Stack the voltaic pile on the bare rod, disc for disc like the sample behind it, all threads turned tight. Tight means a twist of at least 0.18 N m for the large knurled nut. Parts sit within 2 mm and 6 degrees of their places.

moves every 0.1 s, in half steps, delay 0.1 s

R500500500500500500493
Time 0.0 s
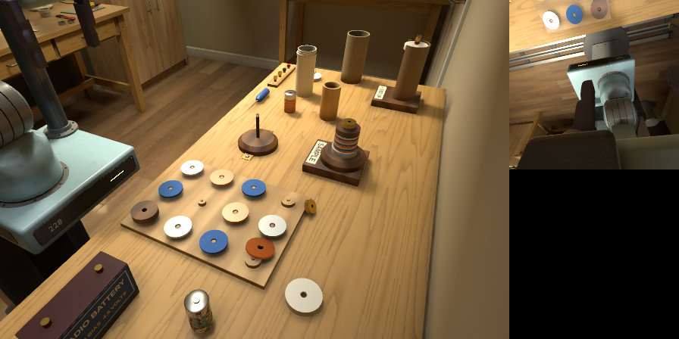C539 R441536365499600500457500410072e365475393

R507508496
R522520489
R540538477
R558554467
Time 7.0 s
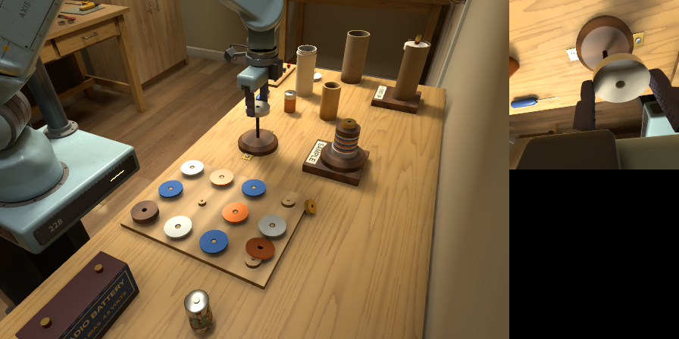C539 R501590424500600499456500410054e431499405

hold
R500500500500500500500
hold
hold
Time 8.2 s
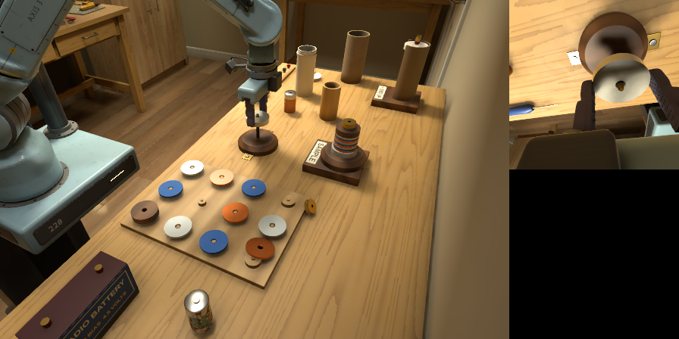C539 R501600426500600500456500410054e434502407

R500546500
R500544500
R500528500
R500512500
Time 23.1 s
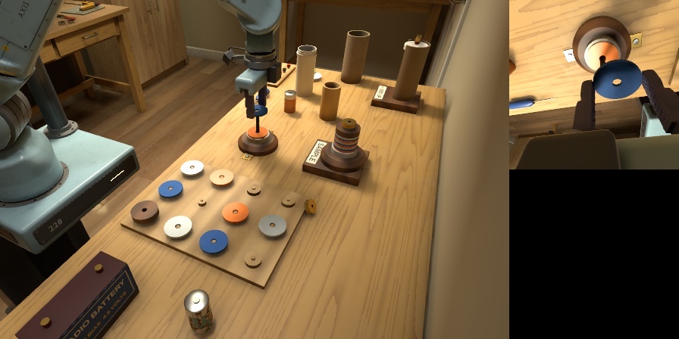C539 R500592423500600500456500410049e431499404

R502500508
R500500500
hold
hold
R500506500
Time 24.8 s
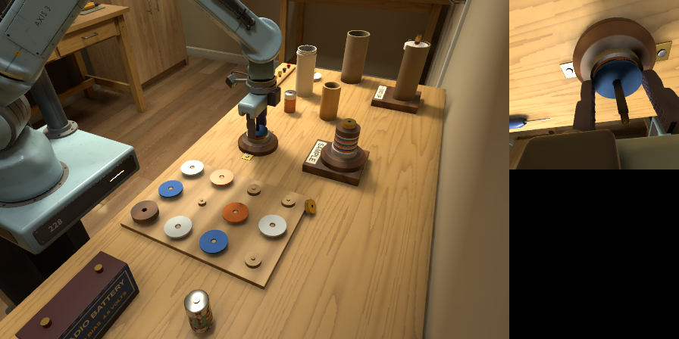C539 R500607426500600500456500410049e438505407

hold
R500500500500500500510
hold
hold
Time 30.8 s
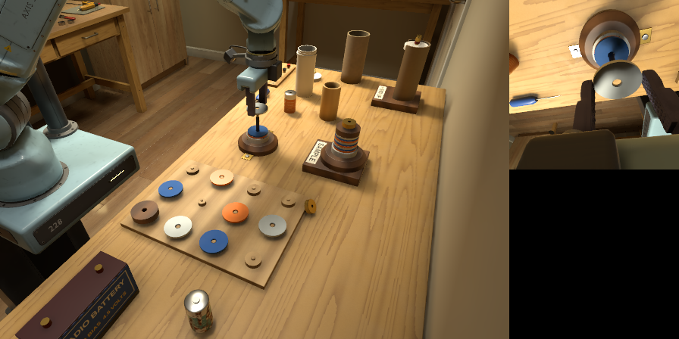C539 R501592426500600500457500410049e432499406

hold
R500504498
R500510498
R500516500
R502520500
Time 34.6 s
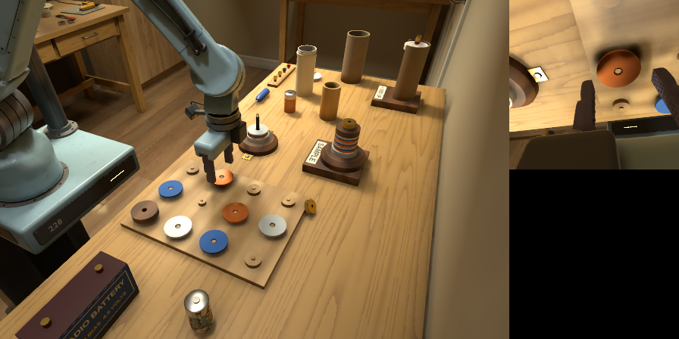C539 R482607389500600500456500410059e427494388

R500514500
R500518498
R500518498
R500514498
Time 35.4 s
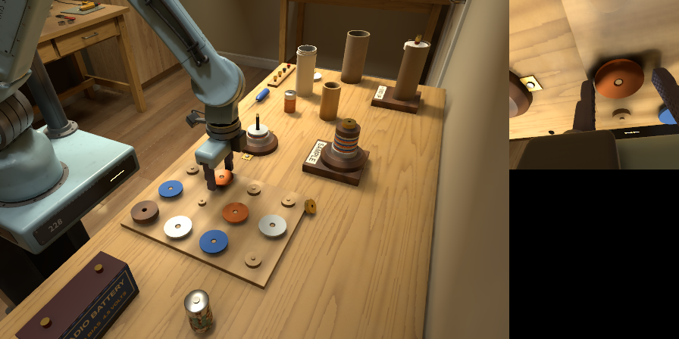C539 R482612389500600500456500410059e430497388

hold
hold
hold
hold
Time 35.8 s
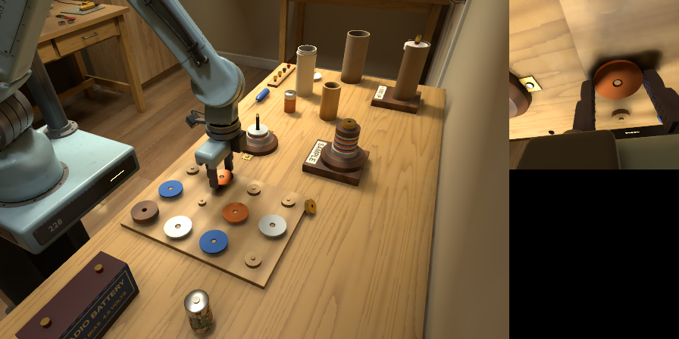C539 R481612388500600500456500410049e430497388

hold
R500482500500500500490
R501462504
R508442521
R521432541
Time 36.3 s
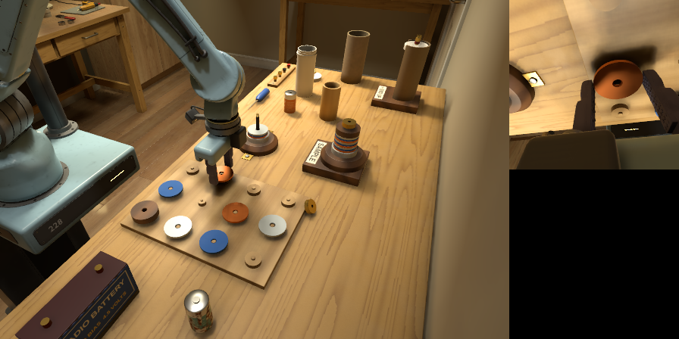C539 R482608389500600500456500410049e427495388

R532438563
R539450578
R545464587
R547472586
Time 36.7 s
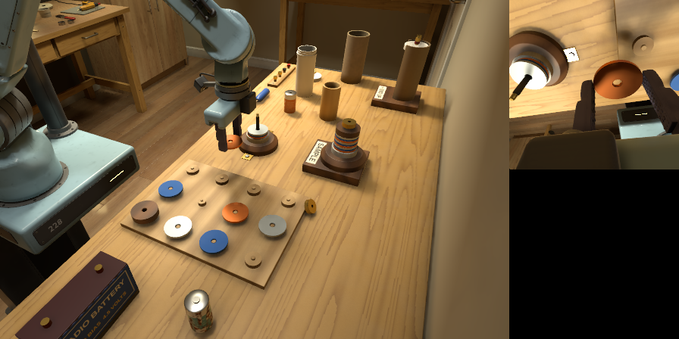C539 R488595401500600500456500410049e424492394

R547484586
R544494583
R534500564
R524502546
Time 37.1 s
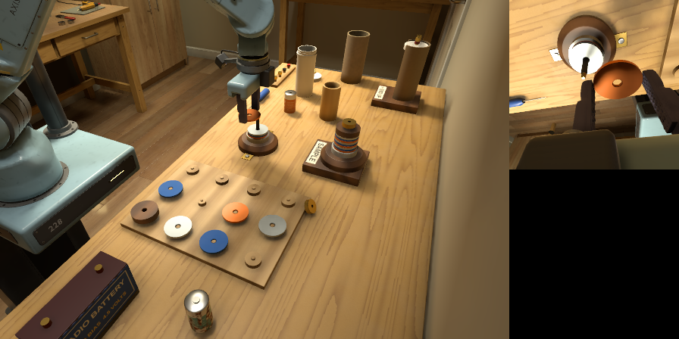C539 R497591419500600500456500410049e429497403

R511502522
hold
hold
hold
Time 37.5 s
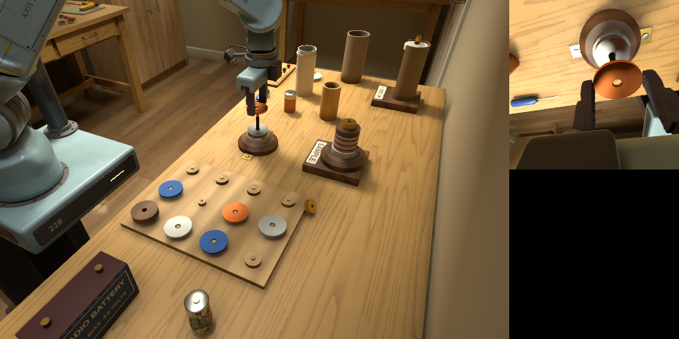C539 R501592426500600500456500410049e432499406

R502504500
R502510500
R502516500
R500520498
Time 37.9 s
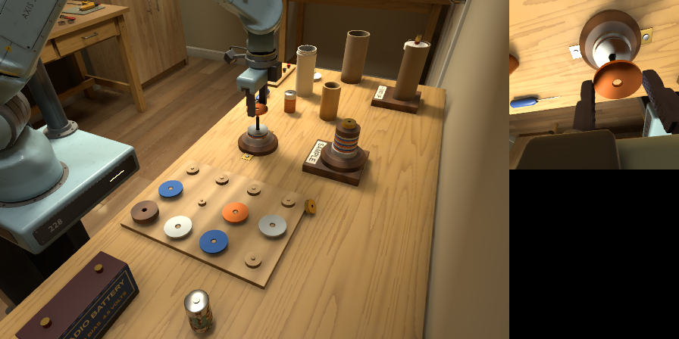C539 R501593426500600500456500410049e432500406

R500528500
R500536500
R500542500
R500538500
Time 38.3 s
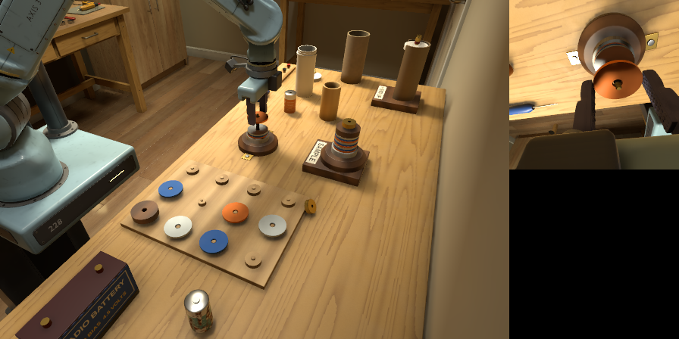C539 R501599426500600500456500410049e434502407

R500526500
R500514500
hold
hold
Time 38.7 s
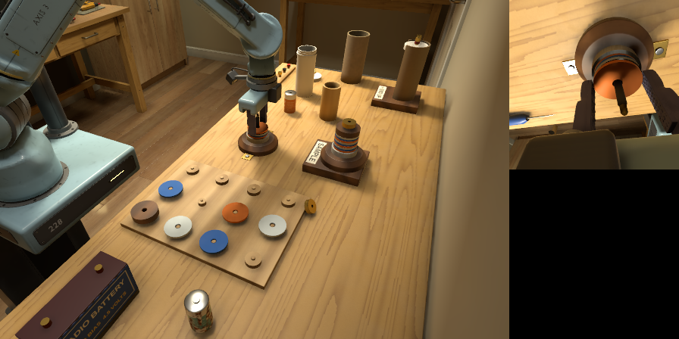C539 R501605425500600500456500410049e437504407

hold
R500500500500500500510
R500500500500500500509
hold
hold
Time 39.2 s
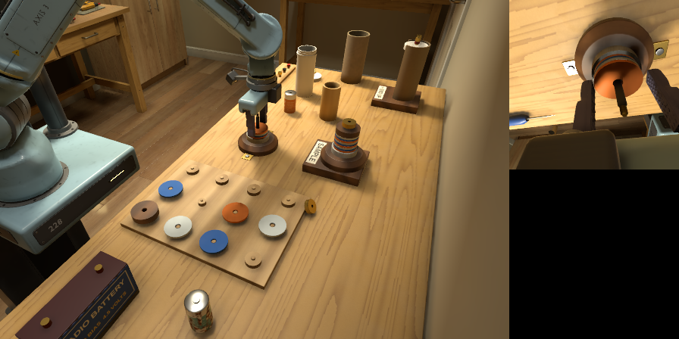C539 R501605425500600500456500410058e437504407

R500492502
R501480504
R498458500
R490432492
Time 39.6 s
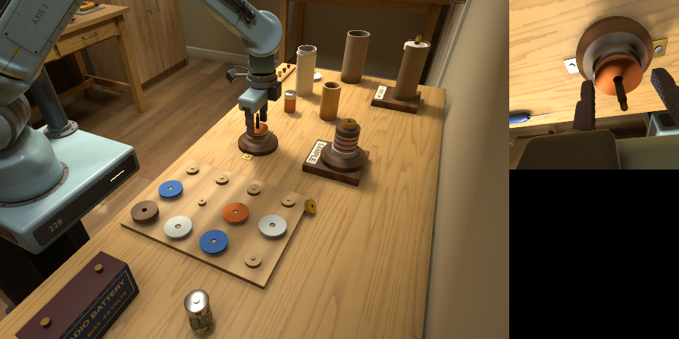C539 R501603426500600500456500410058e436504407

R469434470
R443464445
R429496427
R424514422
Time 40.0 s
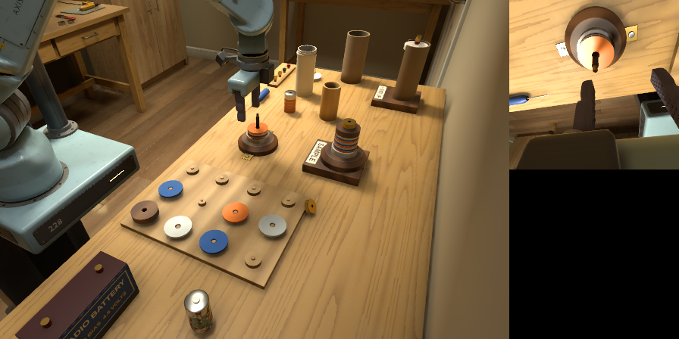C539 R495591420500600500456500410058e427495403

R425524424498500500500
R425528424
R425528426
R427526426
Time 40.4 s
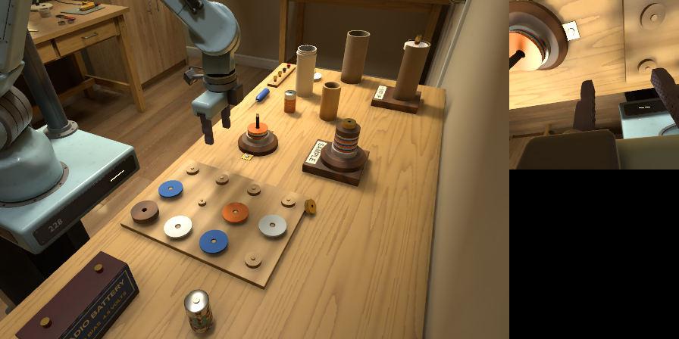C539 R478596403500600500456500410058e418489396

R427530428
R429536427
R440538439
R458532458
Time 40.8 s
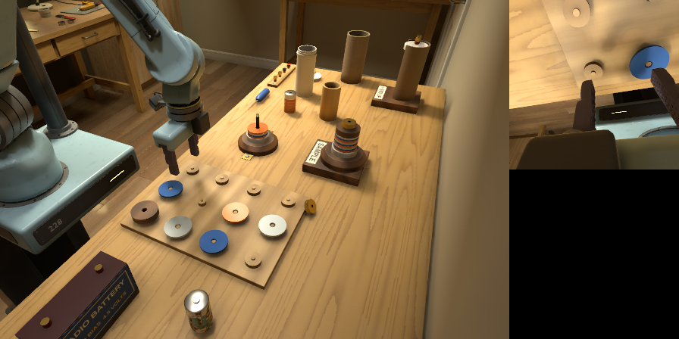C539 R462602387500600500456500410058e412486388

R477522476
R490510490
hold
hold
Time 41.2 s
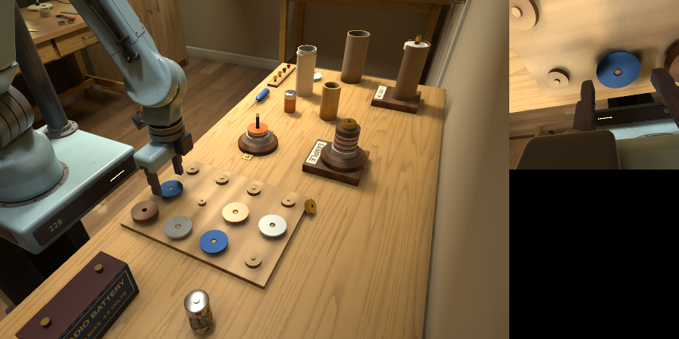C539 R456607380500600500456500410058e413486385

hold
R502508500
R502516500
R500518500
R498516500
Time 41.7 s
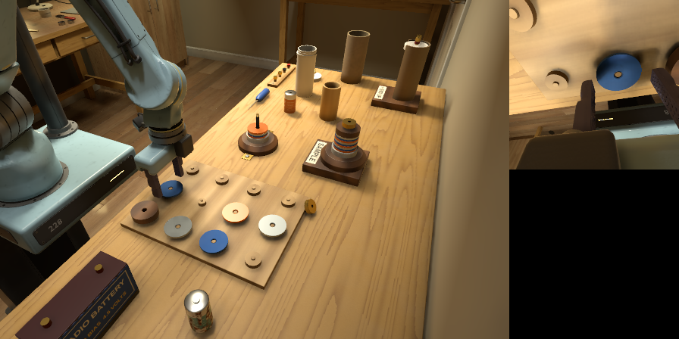C539 R456609380500600500456500410058e415487385

R498512498
R499508496
hold
hold
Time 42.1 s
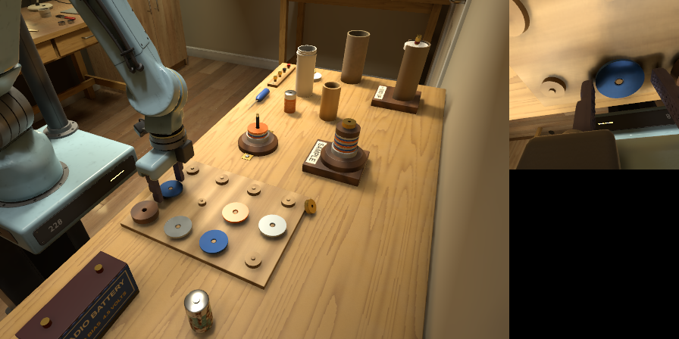C539 R456612380500600500456500410058e417488384

R500500500500500500487
hold
hold
hold
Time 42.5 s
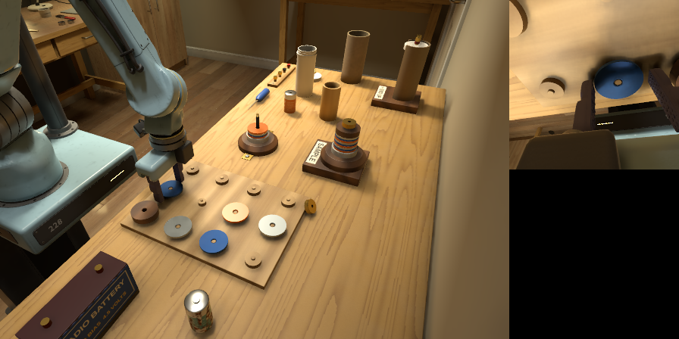C539 R456612380500600500456500410051e417488384

R500500500500500500492
hold
hold
hold
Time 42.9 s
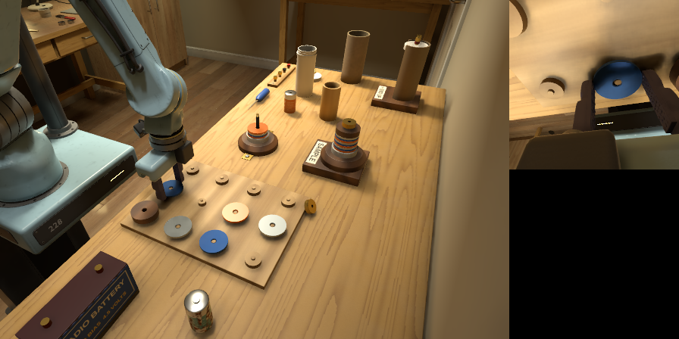C539 R456612380500600500456500410048e417488384

R500482500500500500504
R503464503
R516448517
R536442535
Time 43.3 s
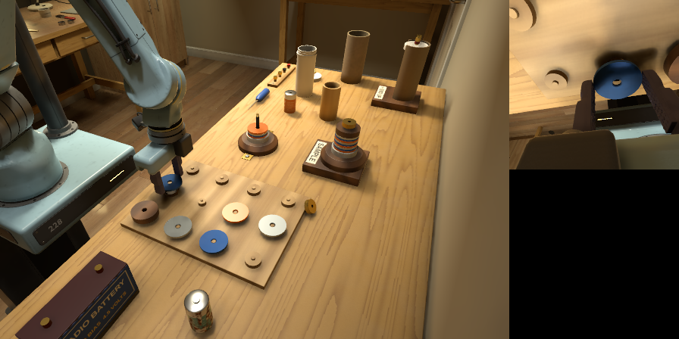C539 R456607381500600500456500410049e414486385

R552452554
R563466564
R568476569
R568478569
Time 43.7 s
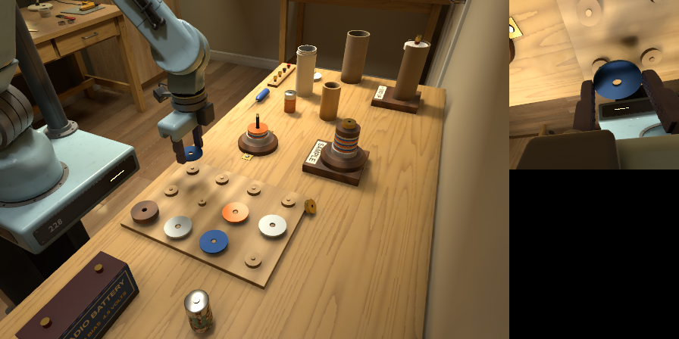C539 R468597392500600499456499410049e412485390

R570476569
R570478569
R570482571
R570488571
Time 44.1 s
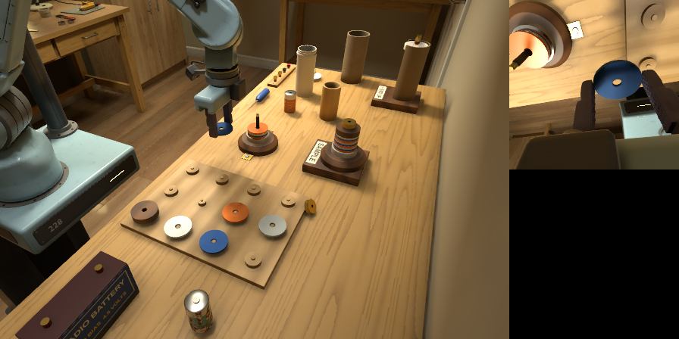C539 R483592408500600499456499410049e419489397

R568494567
R563498564
R552502552
R536504535502500500500
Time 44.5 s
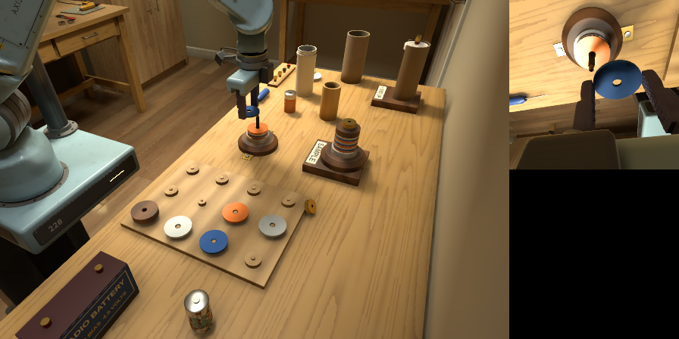C539 R497591422500600499456499410048e428496404

R517502515
hold
hold
hold
R500506500
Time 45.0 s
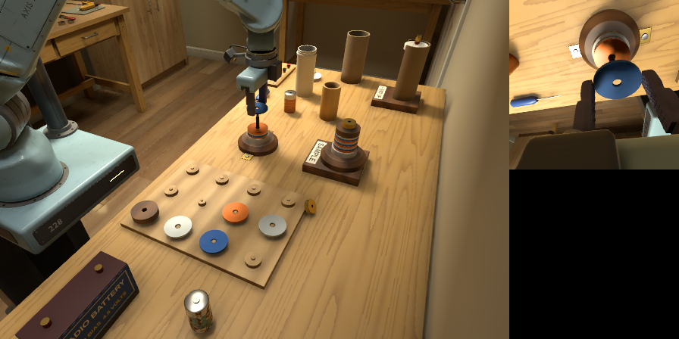C539 R501592425500600500456500410048e432499406

R500510500
R500516500
R500520500
R500528500
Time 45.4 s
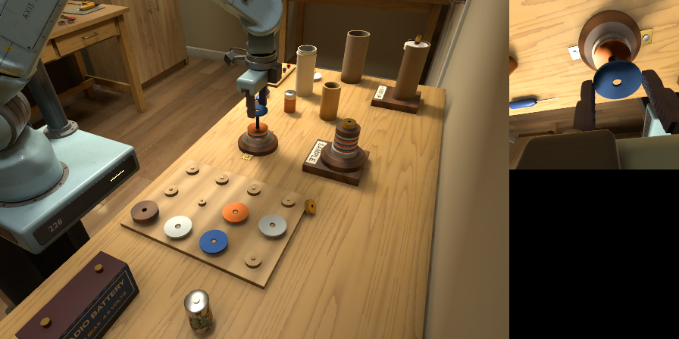C539 R501594425500600500456500410048e432500406

R500534500
R500536500e516514497
R500534500e516514497
R500524500e510510500
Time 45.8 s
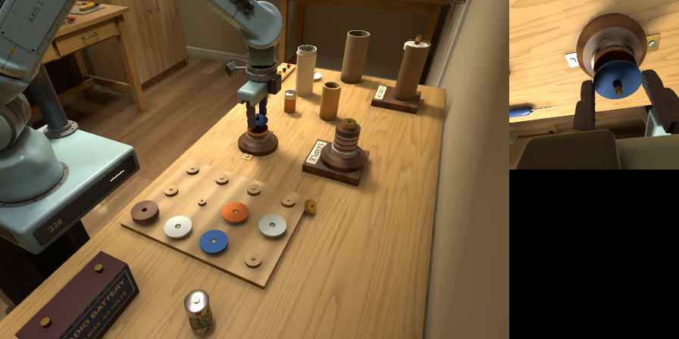C539 R501601425500600500456500410048e435503406

R500512502e506506501
R500504500
R500500500
hold
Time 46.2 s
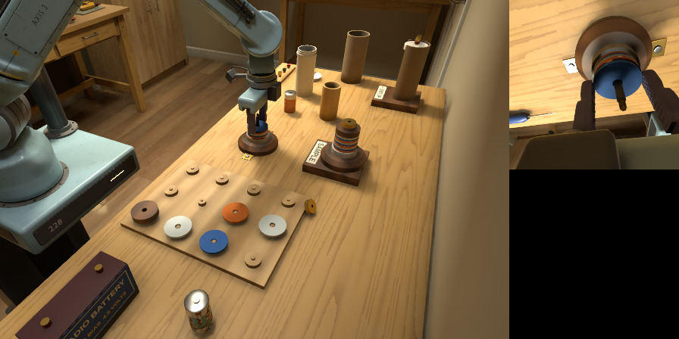C539 R501604426500600500456500410048e437504406

hold
R500500500500500500510
hold
hold
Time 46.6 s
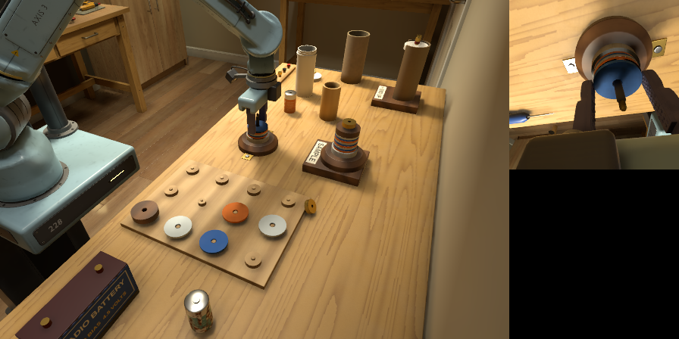C539 R501604426500600500456500410051e437504406

hold
R502494502
R503482503
R502462500
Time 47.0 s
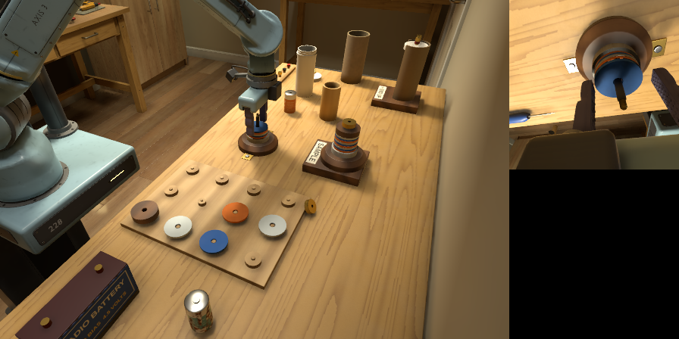C539 R501603426500600500456500410059e437504406

R502438489
R502438463
R505464427
R508492402
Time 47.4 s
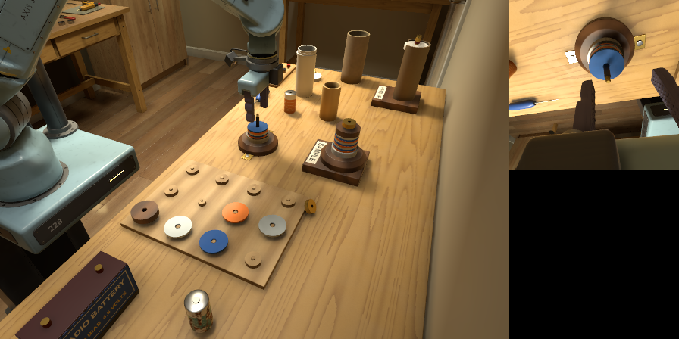C539 R502592421500600500456500410059e433500404

R509510398500500500500
R509518398
R508522396
R509522398
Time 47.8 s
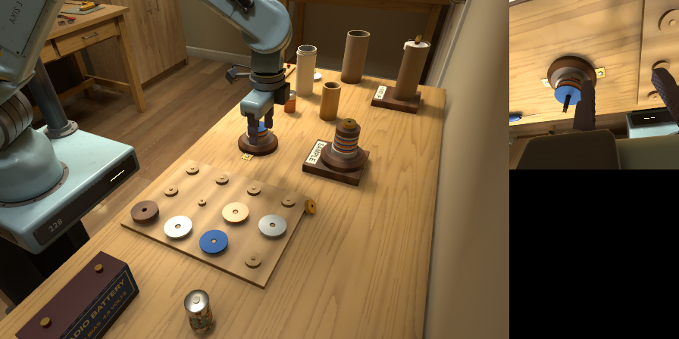C539 R504594398500600500456500410059e433499394

R509522400
R509522400
R507522400
R507526400
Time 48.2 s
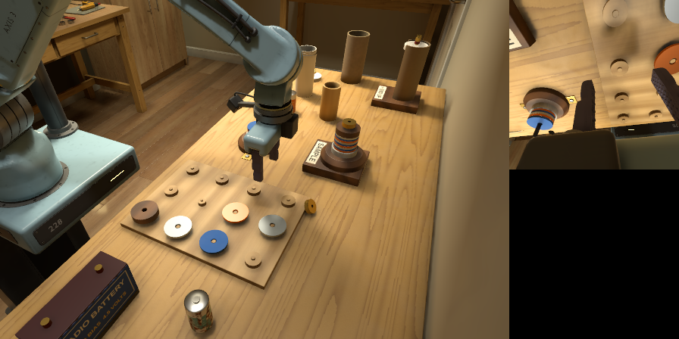C539 R506599377500600500456500410059e436502383

R508534404
R507534419
R504530444
R504518469
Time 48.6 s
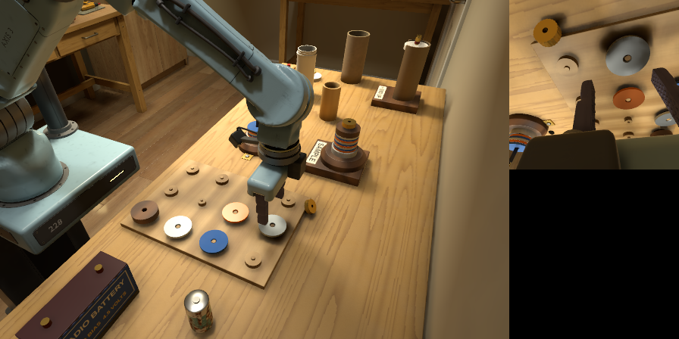C539 R507605358500600500456500410059e439508372

R501508487
hold
hold
hold
R500510502
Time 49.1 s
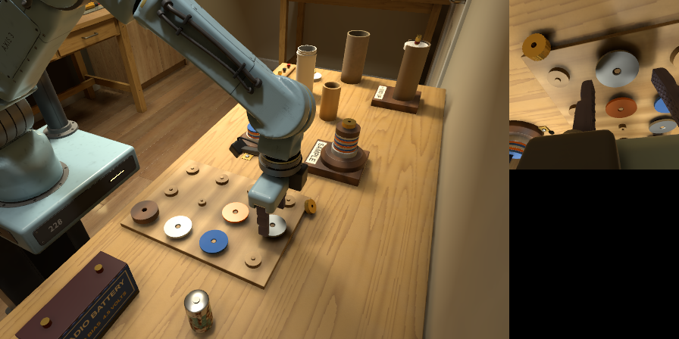C539 R507607355500600500456500410059e440510370

R500520502
R500524502
R500518500
R500512498
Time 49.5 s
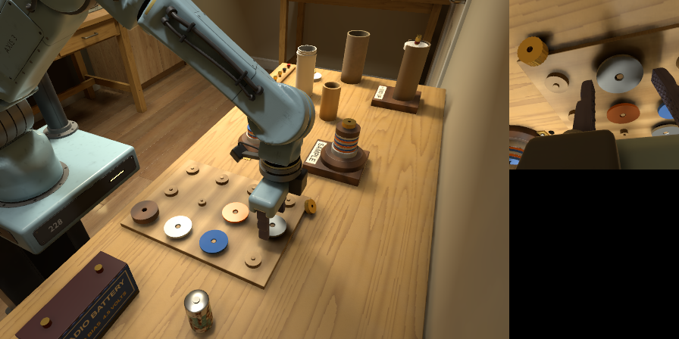C539 R507611355500600500456500410059e442511370

R497508497
hold
hold
R500500500500500500485
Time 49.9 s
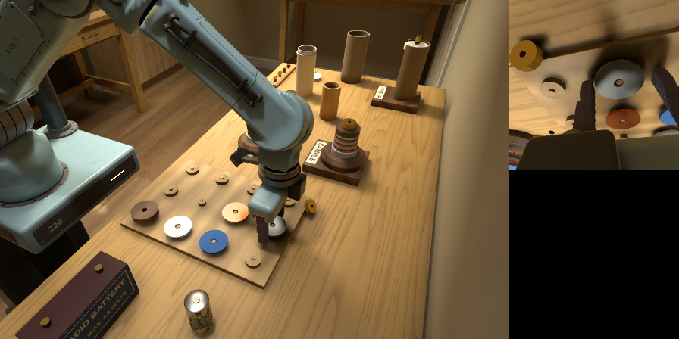C539 R507612355500600500456500410059e442512369

hold
hold
hold
hold
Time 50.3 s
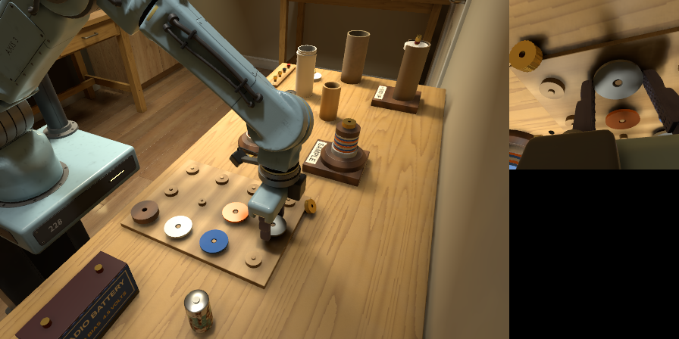C539 R507612355500600500456500410049e442512369

hold
R500480500498500500490
R499458506
R496442531
R495442562
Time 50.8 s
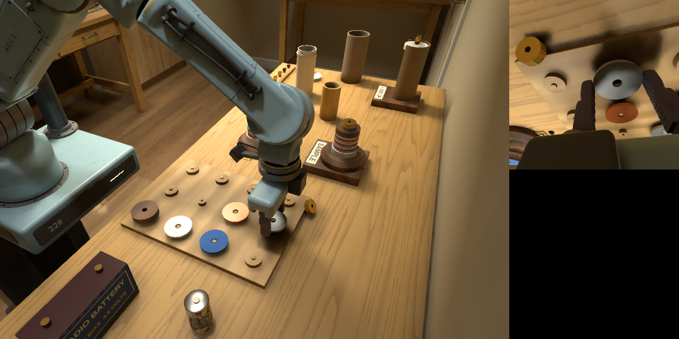C539 R507608355500600499456499410049e441510370

R492454588
R491468600
R490476606502500500500
R492476608
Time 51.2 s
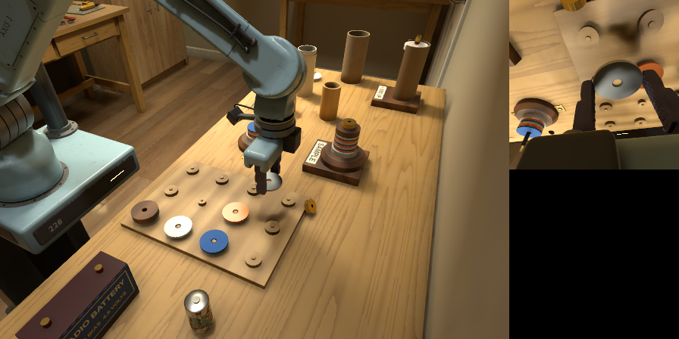C539 R505598372500600499456499410049e436503380

R492476606
R492478604
R490480604
R490486608
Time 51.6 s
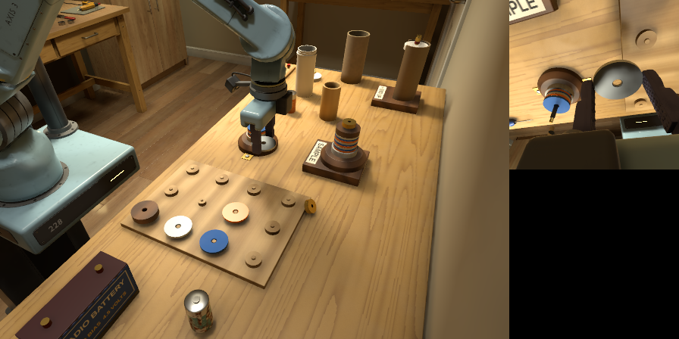C539 R503593395500600500456500410049e433499391

R492494608
R493498602
R493500581
R496502556
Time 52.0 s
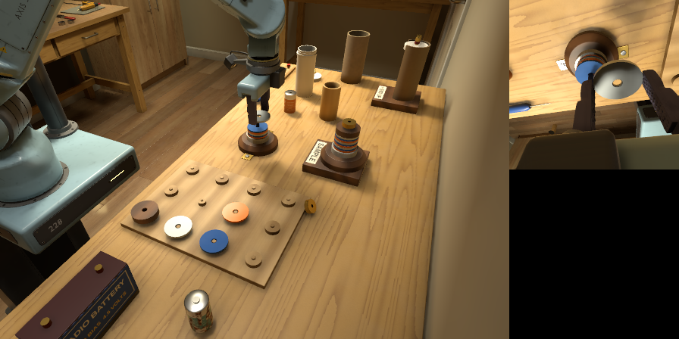C539 R501591418500600500456500410049e431499402

R498502527
hold
hold
hold
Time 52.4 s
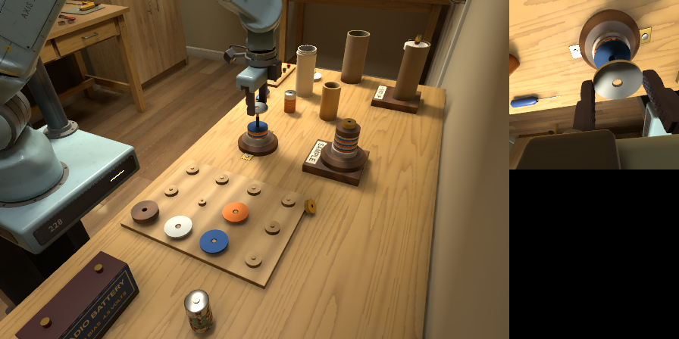C539 R501592426500600500456500410049e432499406

R500506500
R500512500
R500518500
R500522500
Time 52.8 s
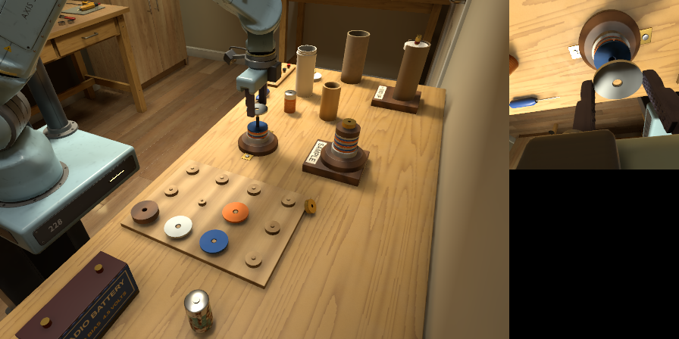C539 R501593426500600500456500410049e432500406

R500538500
R502552500
R500540500
R500516500
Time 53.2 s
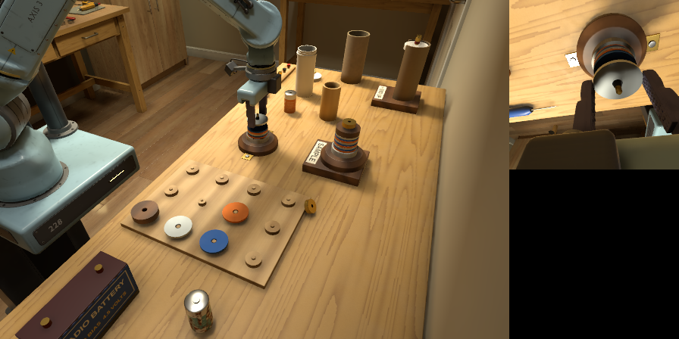C539 R501601425500600500456500410049e435503407

hold
hold
R500500500
hold
R500500500500500500510
